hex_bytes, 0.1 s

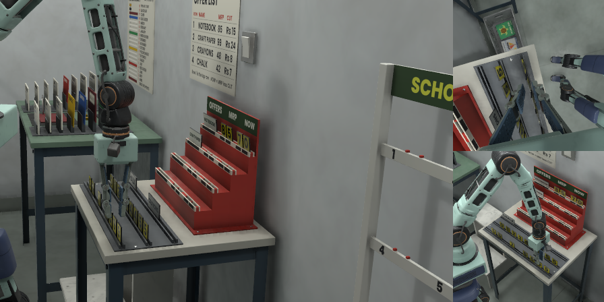R -247 507 1402, 0 100 -1, -93 0 -37, 21. Base. Camera 572, 1 24 97, 100 -5 0

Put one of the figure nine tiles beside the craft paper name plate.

7FF7F5863800800800D90800800800
